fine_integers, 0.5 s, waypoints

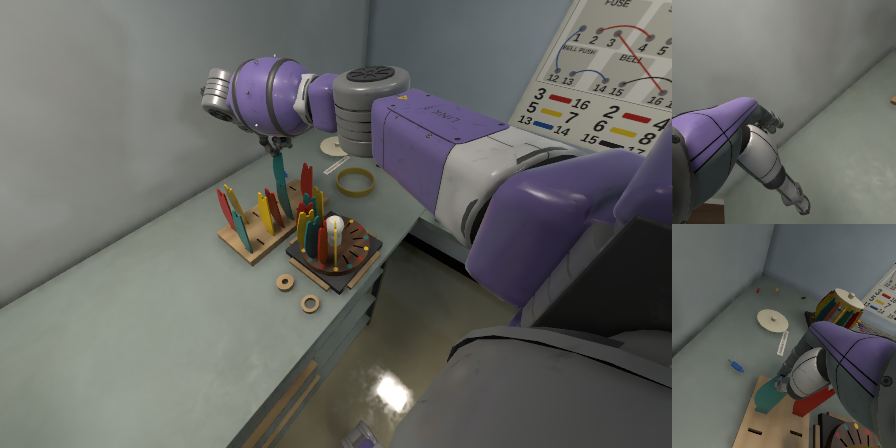R 662 -312 167, 18 0 -98, 7 -100 1, 0, tips 15 41 123, 16 54 125, 6 43 71, -10 41 62. L 448 271 412, 0 0 -100, -100 0 0, 96, tips 15 12 123, 21 -106 124, 4 -106 125, -13 -107 122. Base. Head -41 49. Camera 113 -50 558, 49 -42 -76, -65 -76 0
66196,-31203,16720,31234,1187,2831,0,1523,4090,12339,1638,5374,12478,615,4329,7059,-995,4058,6247,44803,27077,41184,-22200,22226,-17,9600,1506,1203,12307,2108,-10568,12423,400,-10622,12529,-1251,-10690,12154,0,0,0,-7106,8627

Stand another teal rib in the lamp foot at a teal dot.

61458,-31388,28638,30682,7152,2743,0,1840,6153,11390,2060,3372,11505,620,4341,6525,-994,4111,5814,44781,27061,41188,-22199,22225,-16,9600,1506,1203,12307,2108,-10568,12423,400,-10622,12529,-1251,-10690,12154,-13,-16,-1,-7103,8628
